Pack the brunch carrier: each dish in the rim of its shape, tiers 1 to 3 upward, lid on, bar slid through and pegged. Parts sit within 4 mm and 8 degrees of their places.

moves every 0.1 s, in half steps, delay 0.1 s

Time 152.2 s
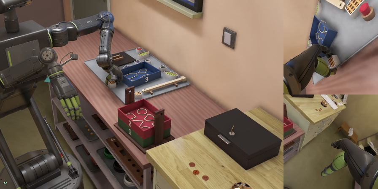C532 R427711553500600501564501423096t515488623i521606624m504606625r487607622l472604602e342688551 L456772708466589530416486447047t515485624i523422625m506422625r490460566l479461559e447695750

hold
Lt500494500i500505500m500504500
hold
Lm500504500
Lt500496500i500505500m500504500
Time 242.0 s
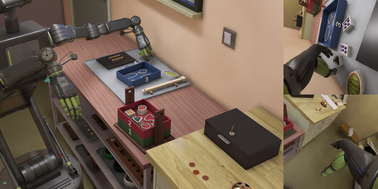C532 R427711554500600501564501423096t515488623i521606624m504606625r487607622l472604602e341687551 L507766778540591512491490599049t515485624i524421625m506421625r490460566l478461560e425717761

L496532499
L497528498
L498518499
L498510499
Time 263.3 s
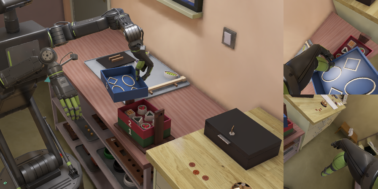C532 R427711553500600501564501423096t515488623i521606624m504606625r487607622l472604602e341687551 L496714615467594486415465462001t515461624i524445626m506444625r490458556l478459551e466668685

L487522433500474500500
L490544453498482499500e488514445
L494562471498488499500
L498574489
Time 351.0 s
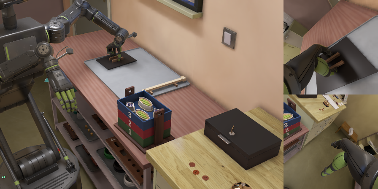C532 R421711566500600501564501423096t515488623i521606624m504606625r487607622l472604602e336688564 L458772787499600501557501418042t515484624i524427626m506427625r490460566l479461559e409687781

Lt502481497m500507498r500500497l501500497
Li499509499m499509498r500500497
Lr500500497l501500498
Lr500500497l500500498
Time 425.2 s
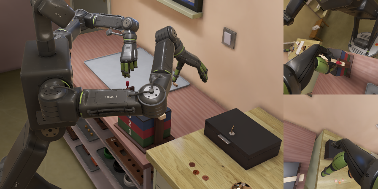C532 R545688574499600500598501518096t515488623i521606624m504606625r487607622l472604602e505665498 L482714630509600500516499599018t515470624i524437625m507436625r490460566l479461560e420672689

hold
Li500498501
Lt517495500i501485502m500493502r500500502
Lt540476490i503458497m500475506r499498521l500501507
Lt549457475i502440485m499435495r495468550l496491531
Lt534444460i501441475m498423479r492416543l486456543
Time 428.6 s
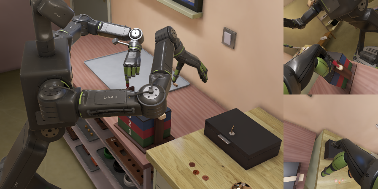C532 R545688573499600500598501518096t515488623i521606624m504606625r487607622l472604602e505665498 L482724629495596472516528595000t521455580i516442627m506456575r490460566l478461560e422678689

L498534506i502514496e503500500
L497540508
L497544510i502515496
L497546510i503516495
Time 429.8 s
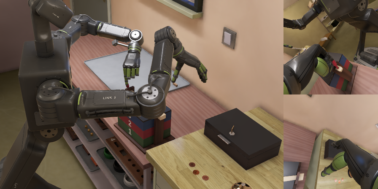C532 R544688572500600500598500518096t515488623i521606624m504606625r487607622l472604602e505665498 L481725628495595470516530594000t521455580i516445626m506456574r490460566l478461560e423678689

Li504521492
Li504522492
L505542514i504523491
L505536514i505524490
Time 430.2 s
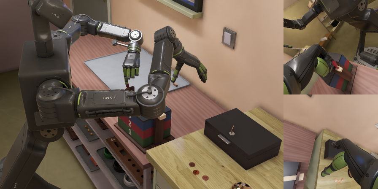C532 R544688573500600500598500518096t515488623i521606624m504606625r487607622l472604602e505665498 L481725628495595471516530594000t521455580i517448626m506456574r490460566l478461560e423678689

L504520508i504518490
L498494506i504517491
L497478508i504516492
L495466506i503514492
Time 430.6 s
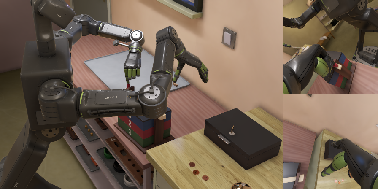C532 R546689573499600500598501518096t515488623i521606624m504606625r487607622l472604602e505665498 L482725629494596473516528595000t521457580i519463620m506456574r490460566l478461560e423678689

L494466498i500499500
L496474495i499495502
L499484494
Li499493503
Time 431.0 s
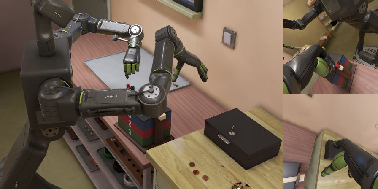C532 R545688574499600500598501518096t515488623i521606624m504606625r487607622l472604602e505665498 L482720630495596473515527595000t521456580i519461621m506456574r490460566l478461560e422676689

Li499495502
hold
hold
hold
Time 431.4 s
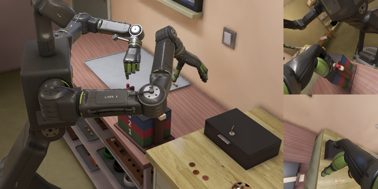C532 R545688574499600500598501518096t515488623i521606624m504606625r487607622l472604602e505665498 L482719630494596473515527595000t521456580i518455623m506456574r490460566l478461560e422676689

hold
Li500499501
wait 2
L497498498500494500500i500499500
L497500498500488500500
L498500499500478500500
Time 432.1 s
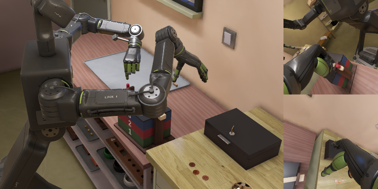C532 R545688574499600500598501518096t515488623i521606624m504606625r487607622l472604602e505665498 L482719630495596473514527595000t521456580i518453624m506456574r490460566l478461560e421676689

L496500499500472500500
L496500499500468500500
L497502500501466498500
L498502499501466498500
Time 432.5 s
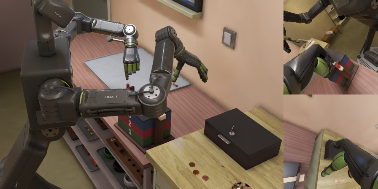C532 R545688574499600500598501518096t515488623i521606624m504606625r487607622l472604602e505665498 L482720630500596473495527596000t521456580i518452624m506456574r490460566l478461560e414675690

L497500498500468500500
L496500499500468500500
L496502499500466500500
L497502498500468500500
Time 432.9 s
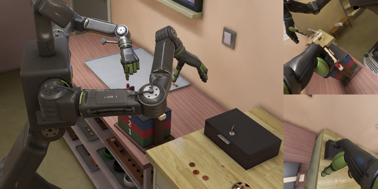C532 R545688574499600500598501518096t515488623i521606624m504606625r487607622l472604602e505665498 L482721631507596474471527592000t521456580i518452624m506456574r490460566l478461560e404674691

L497500498500470500500
L497500498500476500500
L497500498501484498500
L498500499501492498500
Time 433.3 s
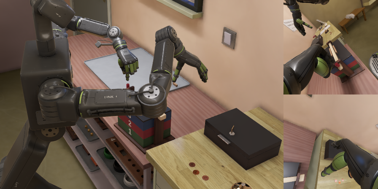C532 R545688574499600500598501518096t515488623i521606624m504606625r487607622l472604602e505665498 L481721631512596476451527583000t521456580i518452624m506456574r490460566l478461560e397672690

L498498499
hold
hold
hold
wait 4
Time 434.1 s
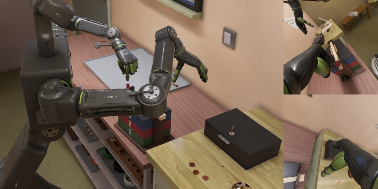C532 R545688574499600500598501518096t515488623i521606624m504606625r487607622l472604602e505665498 L481721631514596477448527581000t521456580i518452624m506456574r490460566l478461560e396672690

L500502497
L498508496
L498516496
L498518496
L498516499
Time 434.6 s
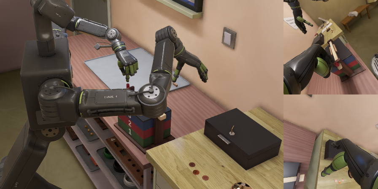C532 R545688574499600500598501518096t515488623i521606624m504606625r487607622l472604602e505665498 L481724631514596477448527581000t521456580i518452624m506456574r490460566l478461560e396672690

L498512499
L498510499i499496502
L498514499
L498514499
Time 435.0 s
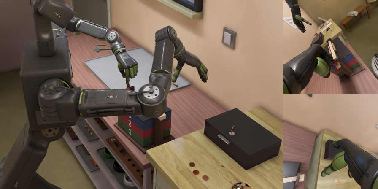C532 R545688573499600500598501518096t515488623i521606624m504606625r487607622l472604602e505665498 L481727631514596477448527581000t521456580i517451625m506456574r490460566l478461560e397672690

L497516498i499500500
L497518500i500503499
L497516500
L497516500i501504499
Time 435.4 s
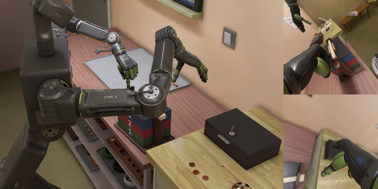C532 R545688573499600500598501518096t515488623i521606624m504606625r487607622l472604602e505665498 L481728631515596477448528581000t521456580i516447626m506456574r490460566l478461560e397673690

Li501505499
Li501505498
Li501507498
Li501506498
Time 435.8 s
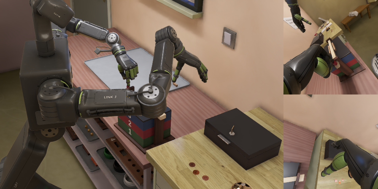C532 R545688573499600500598501518096t515488623i521606624m504606625r487607622l472604602e505665498 L482728631515596476448528581000t521456580i517448626m506456574r490460566l478461560e397673690

Li501509497
Li501507497
L494520501i501508497
L494522501
L493528502i502511496
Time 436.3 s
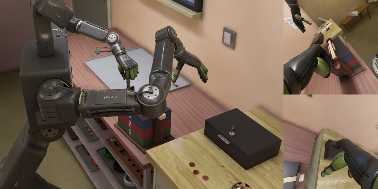C532 R545688573499600500598501518096t515488623i521606624m504606625r487607622l472604602e505665498 L482728630515596476448528581000t521456580i517450625m506456574r490460566l478461560e397673690

L493532502i502511496
L492534501i501509497
L492536501
L492536501
Li501506497
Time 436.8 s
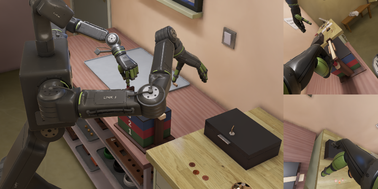C532 R545688573499600500598501518096t515488623i521606624m504606625r487607622l472604602e505665498 L482728630516596476448529581000t521456580i517452624m506456574r490460566l478461560e397673690

Li501506498
Li501507497
Li501509497
Li501507497
Li501508497
hold
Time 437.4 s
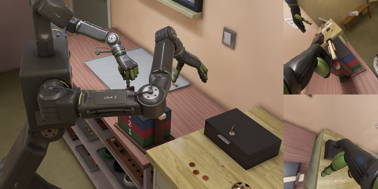C532 R545688573499600500598501518096t515488623i521606624m504606625r487607622l472604602e505665498 L482728630516596476448528581000t521456580i517452624m506456574r490460566l478461560e397673690

hold
L492530504i501507497
L492522504
L493508502i501505498
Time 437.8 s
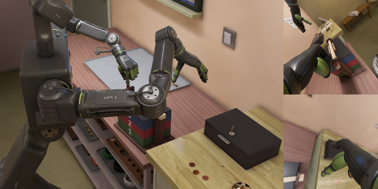C532 R545688573499600500598501518096t515488623i521606624m504606625r487607622l472604602e505665498 L482728630515596477448528581000t521456580i517453624m506456574r490460566l478461560e397673690

L494492501i501507497
L494474501
L496460499i501506497
L496462495t500499500i500501500
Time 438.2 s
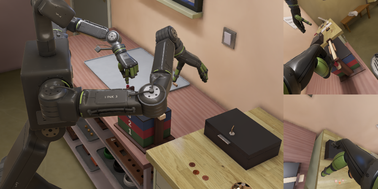C532 R545688574499600500598501518096t515488623i521606624m504606625r487607622l472604602e505665498 L482725631514596477448527581000t521457580i518457623m506456574r490460566l478461560e397673690

L499474494i500498501
L501486496
L500494497
Li499498501
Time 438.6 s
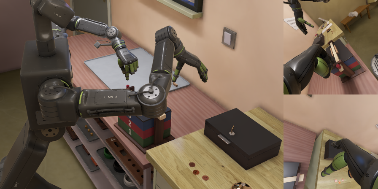C532 R545688573499600500598501518096t515488623i521606624m504606625r487607622l472604602e505665498 L482720630514596477448527581000t521456580i518455624m506456574r490460566l478461560e396672690

Li499498501
hold
Li500498501
hold
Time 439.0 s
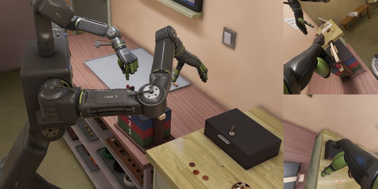C532 R545688574499600500598501518096t515488623i521606624m504606625r487607622l472604602e505665498 L482720630514596477448527581000t521456580i517453624m506456574r490460566l478461560e396672690

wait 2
L498488499
L498472499
L500450497
L498432496
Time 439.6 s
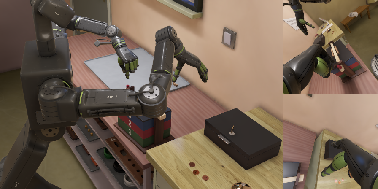C532 R545688574499600500598501518096t515488623i521606624m504606625r487607622l472604602e505665498 L482718630514596477448527581000t521456580i518453624m506456574r490460566l478461560e396672690

L498416496
L500408497
L500412497
L500426497
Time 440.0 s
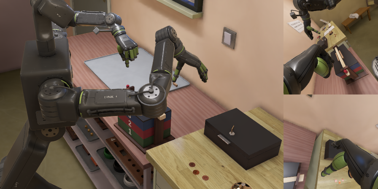C532 R545688574499600500598501518096t515488623i521606624m504606625r487607622l472604602e505665498 L482700630514596477448527581000t521456580i518453624m506456574r490460566l478461560e397670690

L498446496
L497466498
L497484498
hold
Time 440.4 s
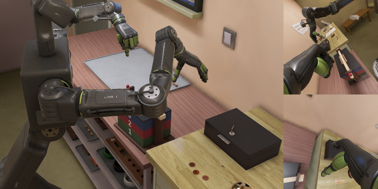C532 R545688574499600500598501518096t515488623i521606624m504606625r487607622l472604602e505665498 L482688630514596477448527581000t521456580i518453624m506456574r490460566l478461560e400670691

L500498497
hold
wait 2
Lt500500502i499496501
Lt499502517i499484504m500499512r500501505l500500501
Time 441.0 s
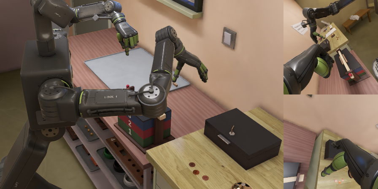C532 R545688574499600500598501518096t515488623i521606624m504606625r487607622l472604602e505665498 L482688630514596477448527581000t521456580i518453624m506456574r490460566l478461560e400670691

Lt497518537i499463504m499488532r500500524l501503514
Lt495546541i502454502m498459547r498473550l499490538
Lt496551527i504458497m498446539r498446551l494458547
Lt497539508i502476497m499455519r497436530l493437530
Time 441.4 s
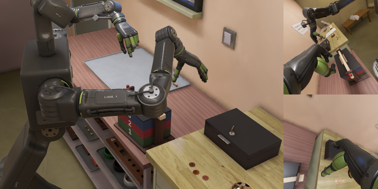C532 R545688574499600500598501518096t515488623i521606624m504606625r487607622l472604602e505665498 L482688630514596477448527581042t517482623i518416629m504435616r489451605l477461586e400670691

Lt499519498i503485496m500475503r500456507l496444506
Lm500486499
Lr500493498l500489495
Lr500497499l500495497
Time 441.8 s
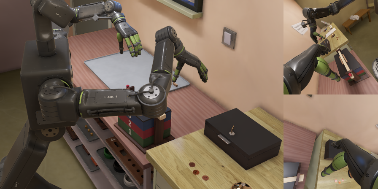C532 R545688574499600500598501518096t515488623i521606624m504606625r487607622l472604602e505665498 L482688630514596477448527581096t515511623i521395624m504396625r488396622l472400604e400670691

hold
hold
hold
hold
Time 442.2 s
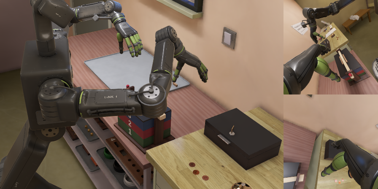C532 R545688574499600500598501518096t515488623i521606624m504606625r487607622l472604602e505665498 L482688630514596477448527581096t515512623i521394624m504394625r487393621l472395602e400670691

hold
hold
hold
hold
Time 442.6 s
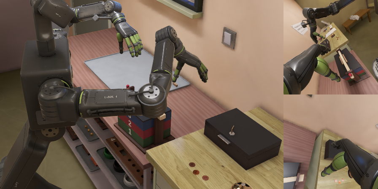C532 R545688574499600500598501518096t515488623i521606624m504606625r487607622l472604602e505665498 L482688630514596477448527581096t515512623i521394624m504394625r487393621l472395602e400670691

hold
hold
hold
hold
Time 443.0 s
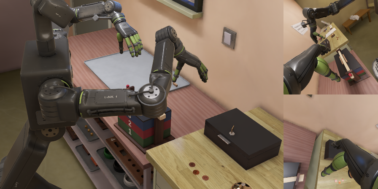C532 R545688574499600500598501518096t515488623i521606624m504606625r487607622l472604602e505665498 L482688630514596477448527581096t515512623i521394624m504394625r487393621l472395602e400670691

done
